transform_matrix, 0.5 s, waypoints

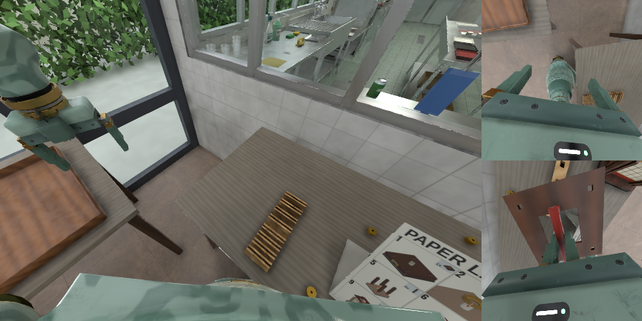R 110 -650 1146, 1 0 -100, -100 2 -1, 13. L 349 364 1137, 0 0 -100, 57 -82 0, 110. Base. Camera 128 6 1414, 64 5 -77, 8 -100 0
right matrix: -0.020 -1.000 0.006 0.110 -1.000 0.020 0.003 -0.650 -0.003 -0.006 -1.000 1.146; gripper: 0.013
left matrix: 0.821 0.571 -0.001 0.349 0.571 -0.821 -0.003 0.364 -0.003 0.002 -1.000 1.137; gripper: 0.110
base: 0.000 0.000 0.000

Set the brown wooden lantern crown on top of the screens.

right matrix: -0.232 -0.973 0.002 -0.004 -0.973 0.232 -0.004 -0.704 0.003 -0.003 -1.000 1.146; gripper: 0.000
left matrix: 0.821 0.571 -0.002 0.349 0.571 -0.821 -0.003 0.364 -0.003 0.001 -1.000 1.137
